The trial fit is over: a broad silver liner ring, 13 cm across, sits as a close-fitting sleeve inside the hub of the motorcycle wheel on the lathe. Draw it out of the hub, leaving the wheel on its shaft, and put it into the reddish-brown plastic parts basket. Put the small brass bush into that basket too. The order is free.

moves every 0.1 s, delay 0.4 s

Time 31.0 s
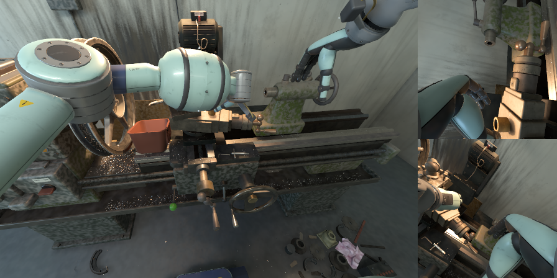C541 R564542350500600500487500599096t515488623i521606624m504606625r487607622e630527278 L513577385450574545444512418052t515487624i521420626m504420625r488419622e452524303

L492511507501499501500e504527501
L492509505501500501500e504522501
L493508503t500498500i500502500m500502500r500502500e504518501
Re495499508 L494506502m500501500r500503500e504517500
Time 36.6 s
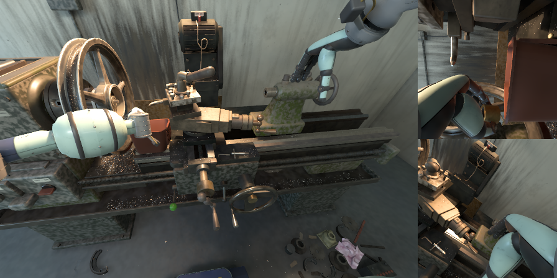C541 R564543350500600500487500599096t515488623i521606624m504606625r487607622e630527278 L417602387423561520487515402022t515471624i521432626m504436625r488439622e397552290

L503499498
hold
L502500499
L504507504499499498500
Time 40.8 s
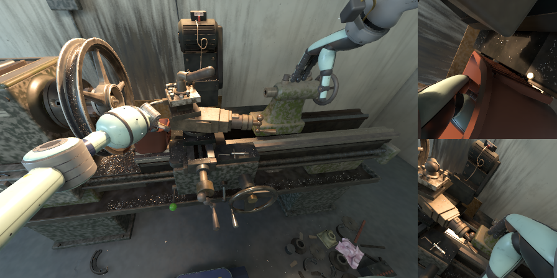C541 R564543350500600500487500599096t515488623i521606624m504606625r487607622e630527278 L429630396455589488496485401045t515483624i521423625m504423626r488423622e421562299

L501484478498499502500t500508500r500496500
L499483480498500502500
L497480482499500503500
L495474484500500504500
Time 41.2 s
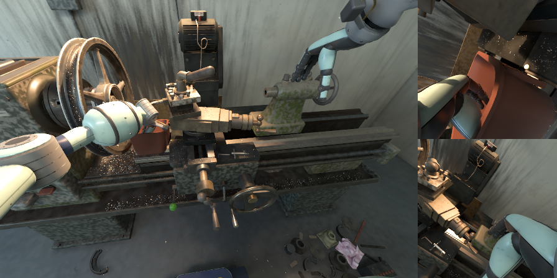C541 R564542350500600500487500599096t515488623i521606624m504606625r487607622e630527278 L428622389452587486498483402054t515487624i521418625m504418626r488417622e411558296

L492470485500500505500e495487499
L487465487501500506500e494483499
L485463492502501507500t501500500
L485461500502502508500
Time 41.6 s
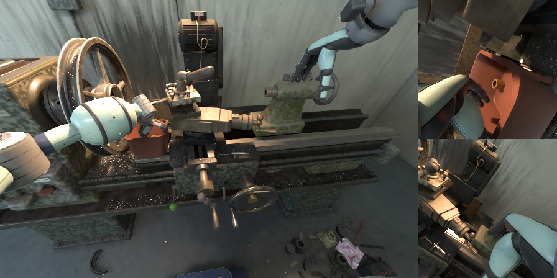C541 R564542350500600500487500599096t515488623i521606624m504606625r487607622e630527278 L427614381449584485499481402062t515493624i521415625m504416625r488415622e404555294

L485462509502502510500t500498500
L488466522502501513500
L494475532502502515500
L496484536501502517500
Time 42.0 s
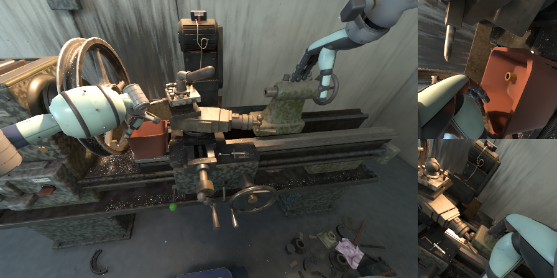C541 R564542350500600500487500599096t515488623i521606624m504606625r487607622e630527278 L421599378441580487499484401063t515493624i521415625m504416625r488415622e398546292

L494491534501501517500
L491497528501501516500
L489502521501502515500
L488505511501502513500
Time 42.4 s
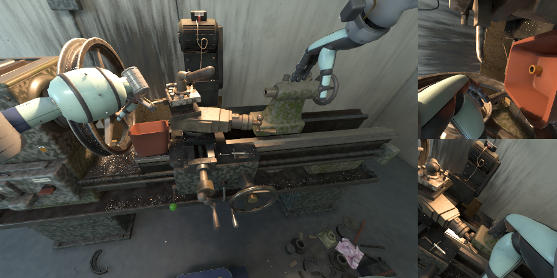C541 R564542350500600500487500599096t515488623i521606624m504606625r487607622e630527278 L416586390426566491500486401061t515492624i521415625m504416625r488415622e410541298

L489505503501501510500
L494504498500500506500
hold
hold
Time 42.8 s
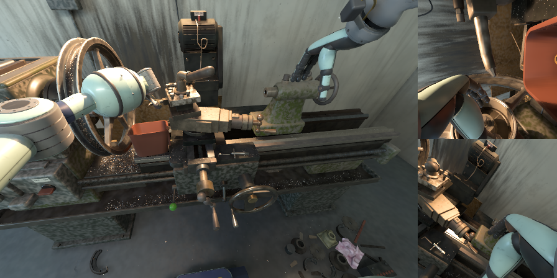C541 R564542350500600500487500599096t515488623i521606624m504606625r487607622e630527278 L411584402413548492502487401061t515491624i521415625m504416625r488415622e426544303

L500498493501501500500
hold
hold
L497499493
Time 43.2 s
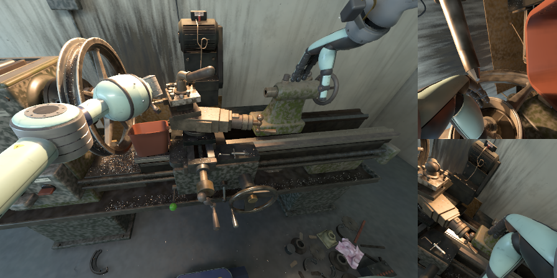C541 R564542350500600500487500599096t515488623i521606624m504606625r487607622e630527278 L409586404409541492503487401061t515491624i521415625m504416625r488415622e430546303

L493499493
L489498493
L488498492
L488498492
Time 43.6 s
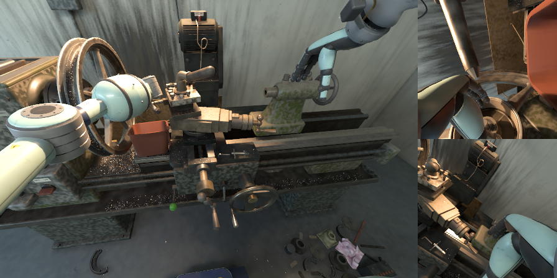C541 R564542350500600500487500599096t515488623i521606624m504606625r487607622e630527278 L409586404409541493502487401061t515491624i521415625m504416625r488415622e428546303

L489499493
L491499493
L492499493t500501500i500499500m500498500r500499500
Lt500504500i500495500m500495500r500495500
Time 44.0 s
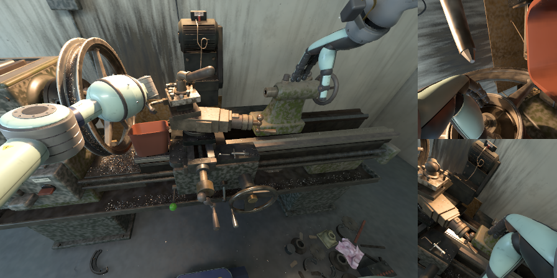C541 R564542350500600500487500599096t515488623i521606624m504606625r487607622e630527278 L405586404409541493502487401061t515491624i521415625m504416625r488415622e425546303

L498498494t500508500i500492500m500492500r500492500
Lt500513500i500490500m500490500r500488500
Lt499513500r500489499
Lt499513499r499489499
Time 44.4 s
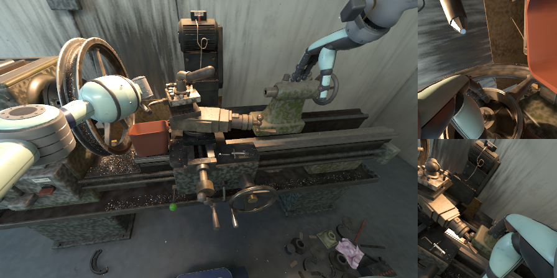C541 R564542350500600500487500599096t515488623i521606624m504606625r487607622e630527278 L400586403409541493502488401061t515492624i521415625m504415625r488415622e421546302

Lt499511498r499489498
Lt499510497m501497499
Lt499513497i500497500m501495499r498487497
L498497494t500518495i500494500m500490499r498483496
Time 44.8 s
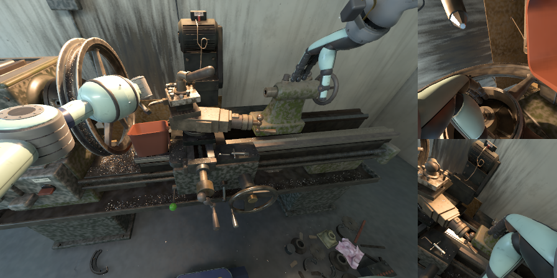C541 R564542350500600500487500599096t515488623i521606624m504606625r487607622e630527278 L400586403409541493502488401080t516499626i521404625m504405626r489407622e421546302

Lt500522493i500496500m500486499r497481496
L498496494t501524492i500496499m500486499r497480495
L498496493t501525491m500485498r496479494
L499496494t502529490m499485498r496479493
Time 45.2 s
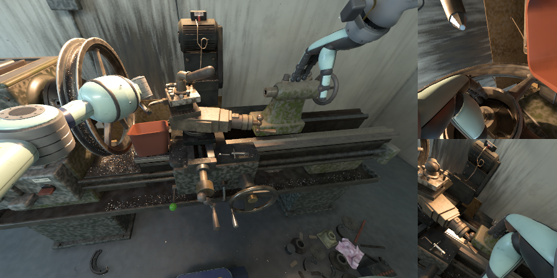C541 R564542350500600500487500599096t515488623i521606624m504606625r487607622e630527278 L400586403409541492503487401082t514500626i521401625m504404625r489405623e421546302

L500496495t502531489i500499500m499485497r495480492
L504497495m499485496
L508497496t503532488m499485496r495481492e526503507
L512496497t505533488i500498500m499484496r495481492
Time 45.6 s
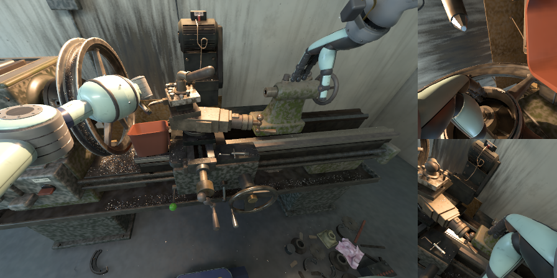C541 R564542350500600500487500599096t515488623i521606624m504606625r487607622e630526278 L401586402409541492502487401084t514498626i521397625m505401627r489399623e420545301

L514495497t505535487m499484495r494481491
L515496497t505536486m499483495r494480491
L514496496t505538484
L512496496500500501500t505539483m499482495r494479491
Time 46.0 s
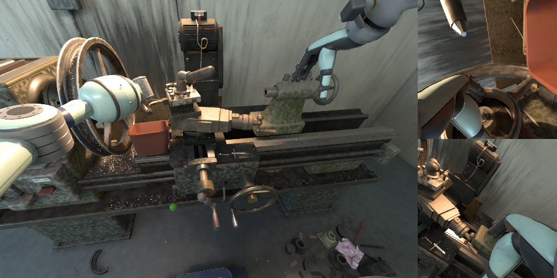C541 R564542350500600500487500599096t515488623i521606624m504606625r487607622e630527278 L402586402409541492502487401085t512498626i521397625m504399627r489397623e422545302

L510497496t505541482
L507497495m499481494r494478490
hold
Lm500481494r494479490
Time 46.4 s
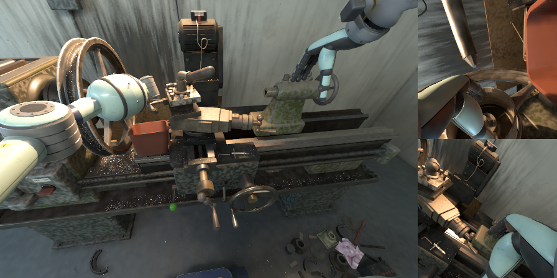C541 R564542350500600500487500599096t515488623i521606624m504606625r487607622e630527278 L408585403409542493502488401085t513498626i521397625m504399626r488398623e427545303

Lt507543481
L501499493500500499500t508544481i500499500m500482494r494480491
L503499493501500497500t508545480
L505498492503500495500t509545480
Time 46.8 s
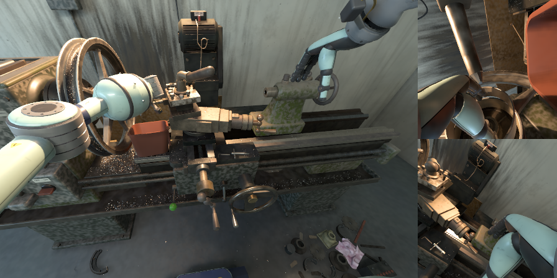C541 R564542350500600500487500599096t515488623i521606624m504606625r487607622e630527278 L410585404409541492503487401084t511497626i521397625m504397626r488395622e429545303

L507498491504500493500t510545480i500499500
L508498490505499490500m501481494r493480491
L510499488507499487500t511545480
L512500487509499485500t511545480
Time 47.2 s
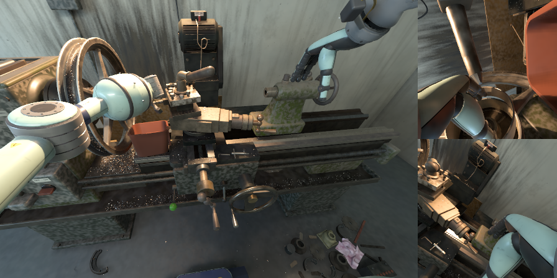C541 R564542350500600500487500599096t515488623i521606624m504606625r487607622e630527278 L411586403410544493502488401085t511496626i521397625m504397626r488395621e427545303

L513501486510498484500t512545480
L513502486509497484500m501481494
L513502488509497484500e494505498
L513502488510496484500t511545481m501481494
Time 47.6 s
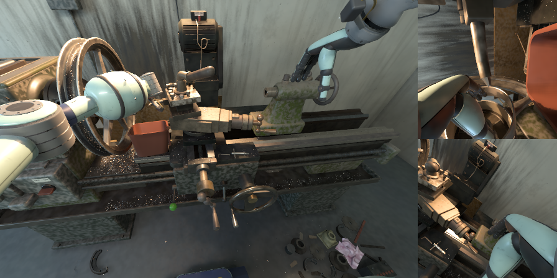C541 R564542350500600500487500599096t515488623i521606624m504606625r487607622e630527278 L415586401419558497502497400084t513496627i521397625m504397626r488395622e417543301

L510500489510495484500t512545481
L508502490509494484500t512545480
L507502490508494484500t511546480m501480494
L507504490508494485500
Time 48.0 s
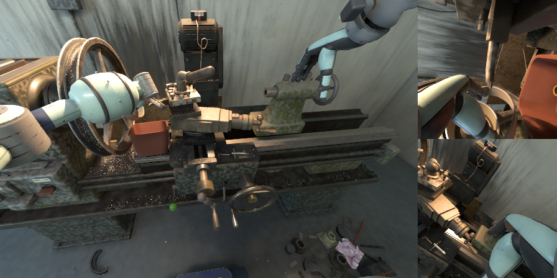C541 R564542350500600500487500599096t515488623i521606624m504606625r487607622e630527278 L421588396435576504507511401084t514496627i521397625m504397626r488396622e408544297

L506506491509494485500r492479491
L505510491508494486500t510547479
L503513493506495488500
L501515494505496491500m502482493e502513499
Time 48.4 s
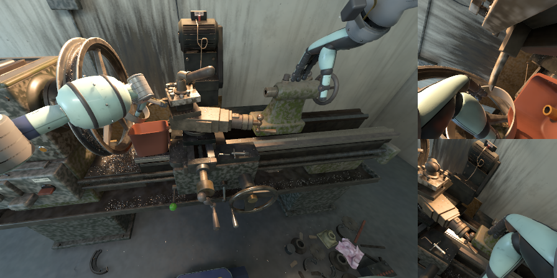C541 R564542350500600500487500599096t515488623i521606624m504606625r487607622e630526278 L426590393455589510520521404084t515495627i521397625m504396626r488396622e402548294

L500510496r492480491e505506502
L500502498501499499500t510546479e508503504
hold
hold
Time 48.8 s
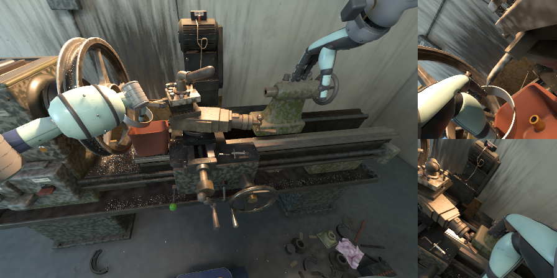C541 R564542350500600500487500599096t515488623i521606624m504606625r487607622e630526278 L428595391470594516531526408084t516495627i521397625m504396626r488395622e399553291

hold
L501498497503499498500t509545479m502479493
L501500497507498496500
L500506498509497496500t508545480
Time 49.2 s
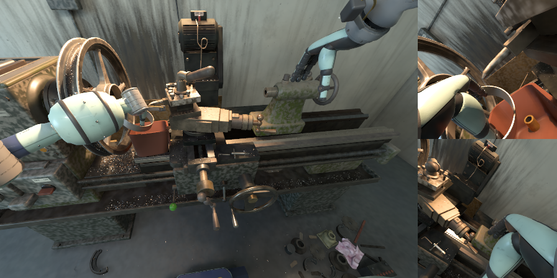C541 R564542350500600500487500599096t515488623i521606624m504606625r487607622e630527278 L428599391474595518534527410084t515496627i521397625m504397625r488396622e398554290

L501511500509497497500t510544480
L505517503507499498500r491480491
L509520505504501500500m502479494
L512522506501502502500t509544481m502479494
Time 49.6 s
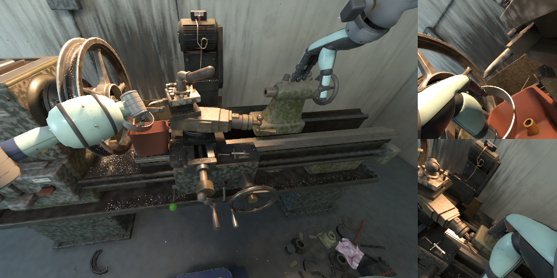C541 R564542350500600500487500599096t515488623i521606624m504606625r487607622e630527278 L428600391477594525538532413084t514496627i521397625m504397625r488395622e396557289

L512520506500502502500t510544481
L511520506499503502500t510544481r491482491
L507520505497505502500t510544481e521506510
L504518502494506503500m503480493
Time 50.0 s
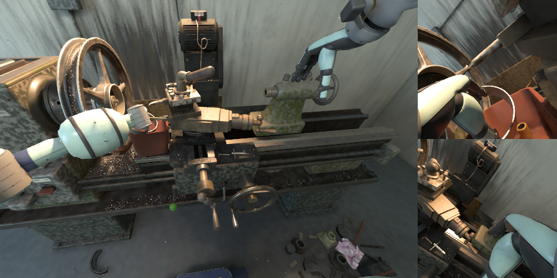C541 R564542350500600500487500599096t515488623i521606624m504606625r487607622e630527278 L431609394478592531538538415084t515496627i521397625m504396626r488394622e399563289

L501514499493505503500t510544481m503480493r492482491
L500511496491505502500t509544481
L499508494489504501500
L501504493490504501500t508544481
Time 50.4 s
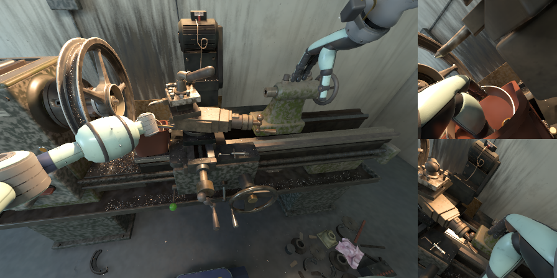C541 R564542350500600500487500599096t515488623i521606624m504606625r487607622e630527278 L435618397477593528531534411084t515496627i521397625m504396626r487395622e405565291

L501503492491503501500t508544481
L501502493491503500500
L501502494492502500500t508544481m504480493
L502501494494502500500t507544481
